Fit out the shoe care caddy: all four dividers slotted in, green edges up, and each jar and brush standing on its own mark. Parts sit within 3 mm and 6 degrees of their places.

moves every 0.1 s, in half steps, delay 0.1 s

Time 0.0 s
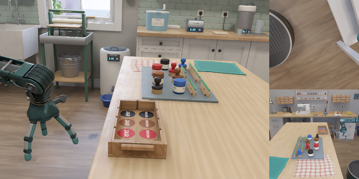C521 R432613418512599497550491414148t500416653i573542653m427542653e373538424

hold
R508496511502506498500t500506500i495497500m505497500
R523488527501516492500t500512500i490494500m510494500
R531474539502524488500t500511500i490494500m510494500
R531456550506530485500t500509500i491495500m509495500
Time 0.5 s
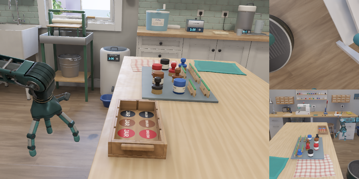C521 R434612421514599497545490411140t500422653i568539653m432539653e372539425

R526438548507532483500t500506500i491495500m509495500
R521426541509532482500t500505500i491495500m509495500
R521416529511532482500t500505500i491495500m509495500
R523410518511532482500t500507500i491495500m509495500
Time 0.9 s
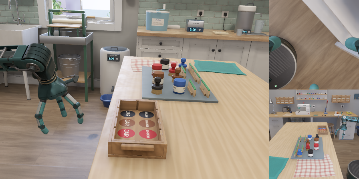C521 R441597431527596497519491402112t500433653i555532653m445532653e365540428

R528406507511532482500t500508500i491495500m509495500
R533406501513532482500t500508500i490494500m510494500
R539406491513532484500t500508500i490494500m510494500
R546408484513532484500t500508500i490494500m510494500
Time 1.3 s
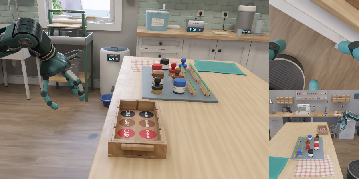C521 R447577433538592497494499400090t500442653i544525653m456525653e362541429

R551412479515530481500t500508500i490494500m510494500
R556416474515530481500t500508500i489494500m511494500
R560422472515530483500t500511500i489494500m511494500
R564428473517530483500t500512500i489493500m511493500
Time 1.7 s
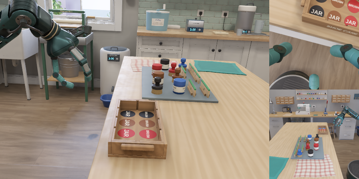C521 R459558428549587497472512405064t500452653i532518653m468518653e367540427

R565440477517528481500t500513500i495497500m505497500
R566450483517528481500t500513499i494497499m506497499
R559464492517526483500t500513499
R549478504516522485500t500507497i488493495m512493495
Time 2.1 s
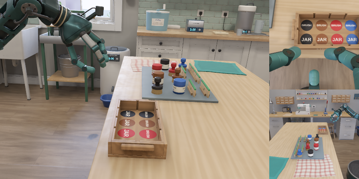C521 R474545424560580497456529415041t500468653i523514653m477514653e375537425

R532492509510514488500t500501500i499499500m501499500
R513496506505506493500t500501500i499500500m501500500
Rt500511497i490494495m510494495
Rt500500501i502501501m497501501
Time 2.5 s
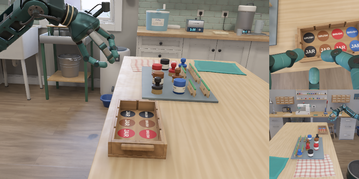C521 R479543425564577497451538422031t500473652i519511651m481511651e377537425

Rt500501500i498499500m502499500
Rt500496503i508505504m492505504 B500500503
Rt500499501i505503502 B500500510
B500500520
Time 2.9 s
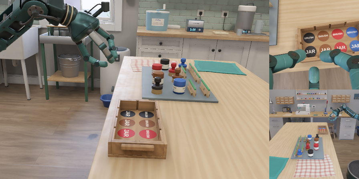C521 R479543425564576497451538422026t500476652i517510651m483510651e377537426

R498500502 B500500530
B500500539
B500500547
R500500502 B500500555
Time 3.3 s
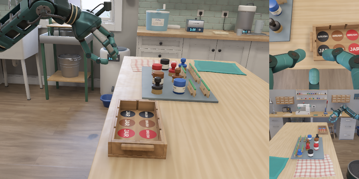C521 R479543440564576503459538417033t500475652i521512653m479512653e377537429

B500500562
R500500502 B500500568
R500500502 B500500573
B500500577
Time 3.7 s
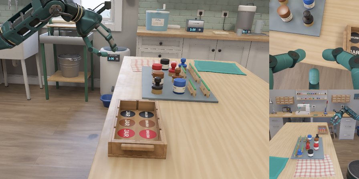C521 R476543469563576515476538411033t500475652i521512653m479512653e377537438

B500500579
B500500581
B500500582
B500500581
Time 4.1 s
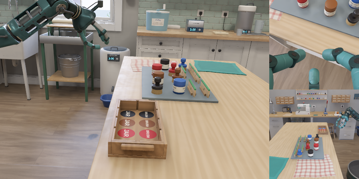C521 R463543502557576530497538407033t500475652i521512653m479512653e375537449

B500500579
B500500575
B500500572
B500500566
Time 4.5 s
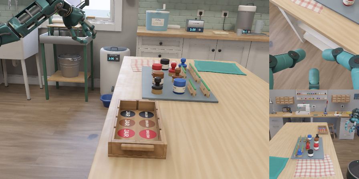C521 R447543528550576541516538409033t500475652i521512653m479512653e371537460

B500500559
B500500552
R501500498 B500500544
B500500535
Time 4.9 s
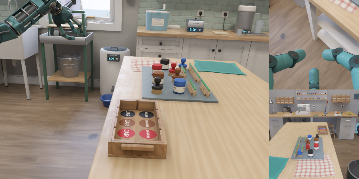C521 R428543548542576549533538413033t500475652i521512653m479512653e365537467

R501500499 B500500525
R501500499 B500500516
R503500497
B506500501
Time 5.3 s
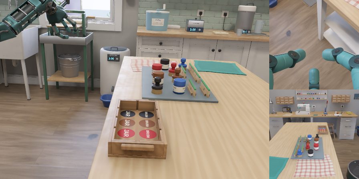C521 R418543556537576553540538417033t500475652i521512653m479512653e363537469

B515500499
B526500499
B537500500
B546500500
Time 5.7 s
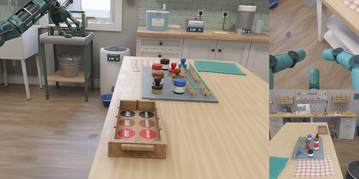C521 R423542561538576553540538417033t500475652i521512653m479512653e367537474

B554500500
B560500500
B564500500
B566500500
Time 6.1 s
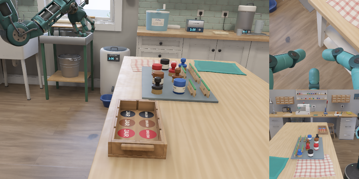C521 R439543579537576553540538417033t500475652i521512653m479512653e381537491

B567500500
B566500500
B563500500
B559500500
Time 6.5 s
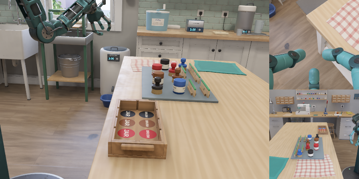C521 R459543601537576552540538416033t500475652i521512653m479512653e401537512

B552500500
B544500500
B534500500
B524500500
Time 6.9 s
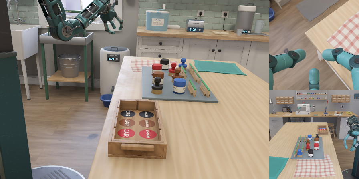C521 R473544617537577552540538416033t500475652i521512653m479512653e416537529

B514500500
B505500498
B501500491
B502500480
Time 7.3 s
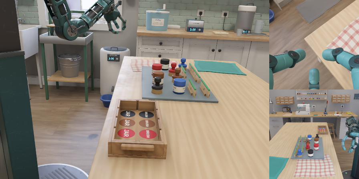C521 R477543621537577552540538416033t500475652i521512653m479512653e421537535

B505500469
R504502502 B508500458
B510499449
R506502500 B511499441
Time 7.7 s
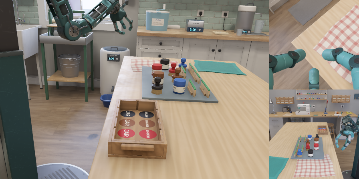C521 R487543614542576549533538413033t500475652i521512653m479512653e425537533

B511499435
B512499429
B513499425
B514499422
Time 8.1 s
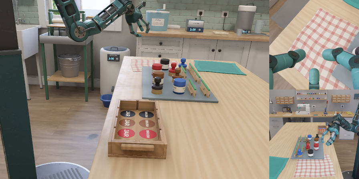C521 R514543593552576539513538408033t500475652i521512653m479512653e434537528

B515499420
B515499420
R501500498 B514499422
B513499425
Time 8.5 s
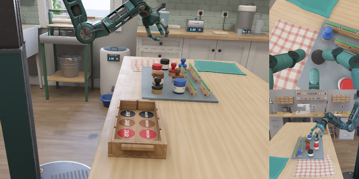C521 R535543568558576527493538408033t500475652i521512653m479512653e444537521

B512499429
B511499436
B510499444
R500500502 B509499452
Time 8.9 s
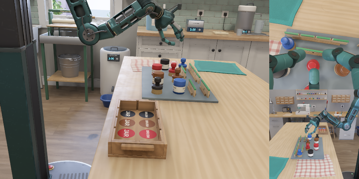C521 R551543535563576513472538412033t500475652i521512653m479512653e451537512

B507499461
R498500502 B505499472
R498498502 B503500483
R498498504 B501500493
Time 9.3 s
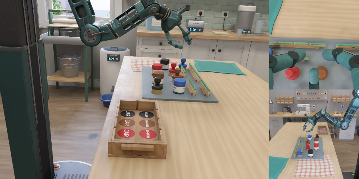C521 R556543520564576506463538415033t500475652i521512653m479512653e455537506

hold
hold
hold
hold
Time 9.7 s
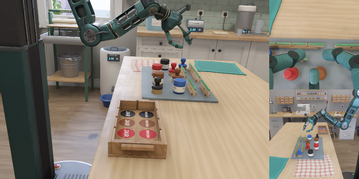C521 R556543519564576506462538415033t500475652i521512653m479512653e455537506

R512500510496502508500
R525502523490504516500
R535504535487506522500
R541508541485506526500
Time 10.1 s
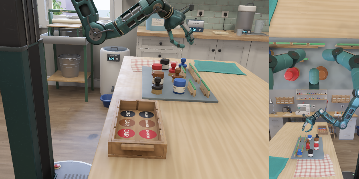C521 R559543521560580502459533415033t500475652i521512653m478512653e460535507

R543510545483508528500
R543514545483508528500
R541522543483508528500
R539530543483508526500
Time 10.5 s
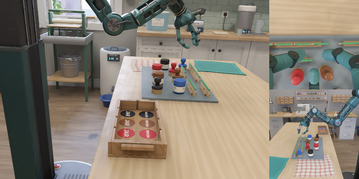C521 R568547531539591487449510415033t500475652i521512653m478512653e476526514

R539542543485508524500
R535552539487506522500
R523552525490504516500
R510544512
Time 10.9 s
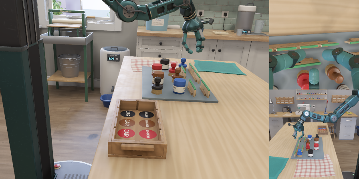C521 R576556539521594475444490418033t500475652i521512653m478512653e489513523

R502526502498500502500
R498510500500500500500
R500500500
hold
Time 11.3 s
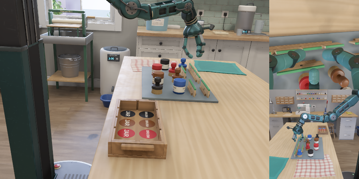C521 R576561540519595473444488418033t500475652i521512653m478512653e492509525

hold
hold
R504522494t500502499i498499499m503499499
R508542490t500507497i491495496m509495496
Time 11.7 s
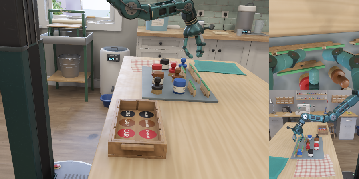C521 R577561540519595474444489418033t500475652i521512653m479512653e492510525

R508552488t500502500i498499499m503498499
R508552490t500506498i492495497m508495497
R504552490t500498502i503502502m497502502
R502548490t500502499i497498499m503498499
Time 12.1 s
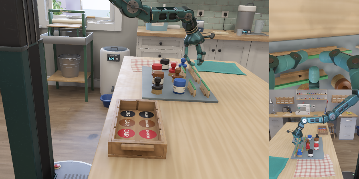C521 R578573538519595473444488418019t500480651i515509650m485508650e493508524

R500544492t500497501i505503502m495503502
R502536494t500498501
R500520498
R500506500
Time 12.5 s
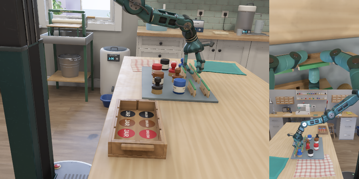C521 R578581536519595473444488418026t500478652i519511652m482511652e496505523

hold
R500500500t500503500i499499500m502499500
Rt500505500i497498500m504498500
Rt500505500
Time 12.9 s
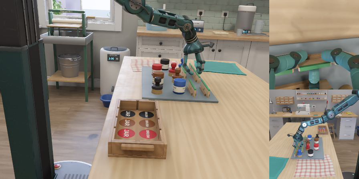C521 R578582536519595474444488418026t500479653i519511652m482511652e496504523

Rt500505500i497498500m504498500
Rt500505500i497498500m504498500
Rt500505500i497498500m504498500
Rt500505500i497498500m504498500
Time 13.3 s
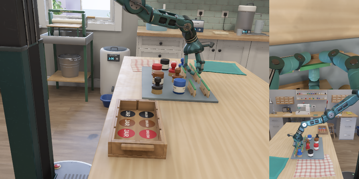C521 R578582536519595474444488418016t500485653i515509652m486508652e496504523

Rt500505500i496498500m504498500
Rt500505500i496498500m500500499
Rt500500499i496498500m500500499
Rt500499499i496498500
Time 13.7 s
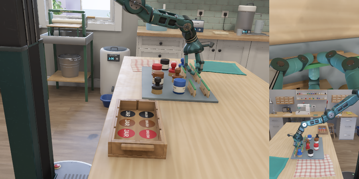C521 R578582536519595474444488418010t500490653i512507652m487508653e496504523

Ri496498500
Ri495497500
Ri495497500
Ri496498499
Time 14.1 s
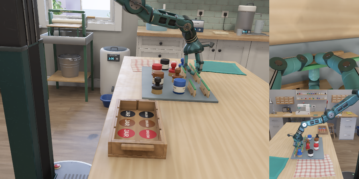C521 R578582536519595474444488418008t500489652i508505653m486508653e496504523

Rt500505498i492495495m508495496
Rt500511494i486492489m516491491
Rt500515492i481489485m521488487
hold
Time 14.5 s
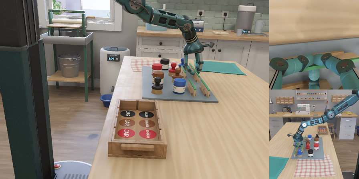C521 R578582536519595474444488418003t500492651i506503652m487507652e496504523

hold
R502494500
R502476500
R502456500
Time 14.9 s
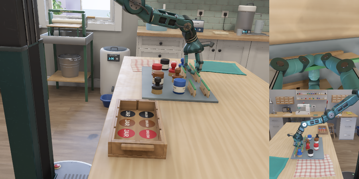C521 R578581536519595474444488418002t500493650i505503651m487507652e496504523

R500448500i482490487
R498452498
R498470500
hold
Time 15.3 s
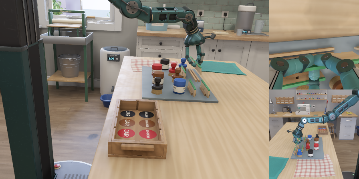C521 R578571536520594474444489418002t500493650i505503651m488507652e493508523

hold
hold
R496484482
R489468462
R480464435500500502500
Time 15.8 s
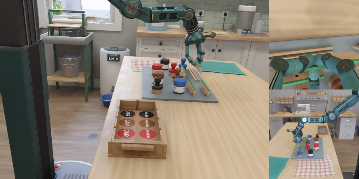C521 R578569535519595473444488418002t500493650i505503651m488507652e492510522

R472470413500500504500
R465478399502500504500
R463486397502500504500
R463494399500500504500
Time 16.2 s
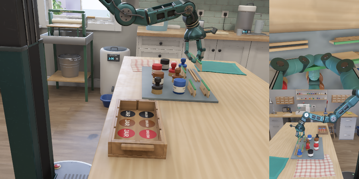C521 R572563518518595474444488418002t500493650i505503651m488507652e487517513

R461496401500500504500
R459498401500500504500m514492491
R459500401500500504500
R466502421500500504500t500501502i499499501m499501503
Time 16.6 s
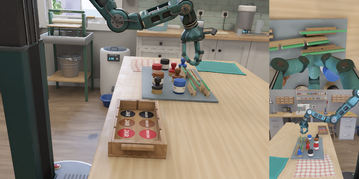C521 R564561496516596475445488418000t500493650i505503651m493504649e482522502

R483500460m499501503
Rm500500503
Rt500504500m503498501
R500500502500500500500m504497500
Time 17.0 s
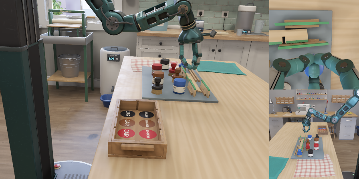C521 R559561486515596476445487417001t500492653i507504654m491505653e479523498

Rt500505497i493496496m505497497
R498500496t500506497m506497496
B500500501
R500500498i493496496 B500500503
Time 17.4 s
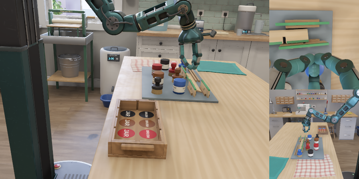C521 R559561486515596476445487417000t500493653i507504654m493504653e479523497

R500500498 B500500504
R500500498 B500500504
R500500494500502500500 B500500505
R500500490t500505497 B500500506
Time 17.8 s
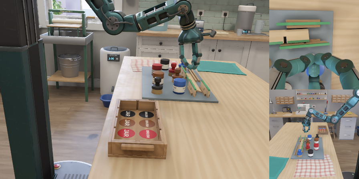C521 R559561487515596476446487417000t500493653i507504654m493504653e479523498

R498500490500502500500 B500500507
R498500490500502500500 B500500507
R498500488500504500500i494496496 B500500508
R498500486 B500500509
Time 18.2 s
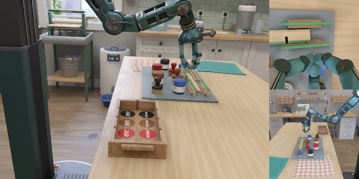C521 R559561487515596476446487417000t500493653i507504653m493504653e479523498

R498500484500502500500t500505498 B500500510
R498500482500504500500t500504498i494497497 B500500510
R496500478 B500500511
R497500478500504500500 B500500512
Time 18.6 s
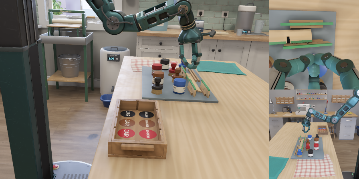C521 R560562488515596476446488416000t500493653i507504653m493504653e479523499

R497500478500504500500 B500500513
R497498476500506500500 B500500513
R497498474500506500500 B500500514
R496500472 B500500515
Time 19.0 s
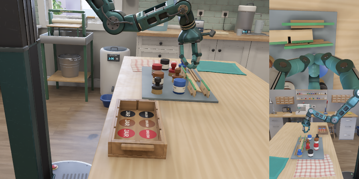C521 R560561489515596476447488416000t500493653i507504653m493504653e479523500

R496500472500504500500i495497497 B500500515
R497500470500506500500 B500500516
R497500468498508500500 B500500517
R496500467498508500500 B500500517
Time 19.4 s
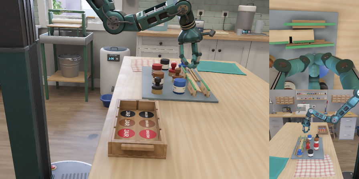C521 R560561490515596477447488416000t500493653i507504653m493504653e480523500

R494500467500506500500 B500500518
R495500463500506500500 B500500519
R496500463500506500500t500503498 B500500519
R494498461500508500500 B500500519
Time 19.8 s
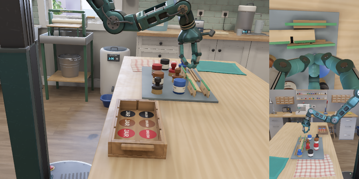C521 R560562491515596476448487416000t500493653i507504653m493504653e480523501

R495498460500508500500 B500500520
R496500460500508500500t500504498 B500500521
R495500458500508500500 B500500521
R493500457500508500500 B500500522
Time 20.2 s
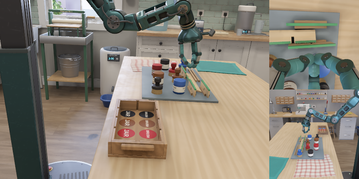C521 R560561491515596476448488416000t500492653i507504653m493504652e480522502

R495500455500508500500 B500500522
R495500455500508500500 B500500522
R494500455498508499500t500503498 B500500523
R493500454498510499500 B500500524
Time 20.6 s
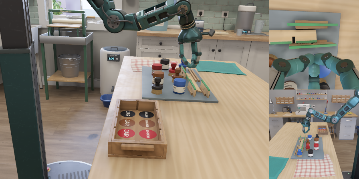C521 R560561492516596477448488415000t500492653i507504653m493504652e480522503

R494500454500510500500 B500500524
R493500451500510500500 B500500523
R495500449500508500500 B500500524
R494500448500508500500 B500500524
